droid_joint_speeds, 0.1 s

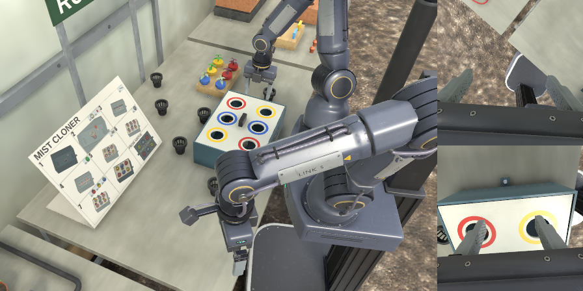R joints -16 14 -47 131 -14 30 88, 288 -337 157, 0 1 -100, -96 27 0, 73. L joints 4 -4 -19 106 -21 71 4, 320 400 325, 0 0 -100, 35 -94 0, 110. Torso joints 583. Base. Camera 312 792 1025, 7 -69 -72, -99 -13 3

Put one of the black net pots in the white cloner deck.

[1.10, 0.07, 0.19, -0.26, 0.42, -0.10, -1.24, 0.34, 0.00, 0.00, 0.00, 0.00, 0.00, 0.00, 0.00, 0.00, 0.000, 0.000, 0.000, 0.00]
